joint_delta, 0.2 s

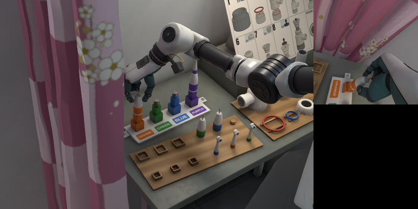R joints 47 20 35 -131 68 109, 629 -253 929, 2 1 -100, 70 71 2, 14, tips 17 26 124, 15 65 126, 7 45 69, -10 41 62, -22 41 56. Torso joints 444. Base. Camera -25 711 1930, 39 -64 -66, -84 -55 4

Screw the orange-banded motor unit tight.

R501500499500500500498t488502500i511498500m500500499r500500500l500500499 B500500500
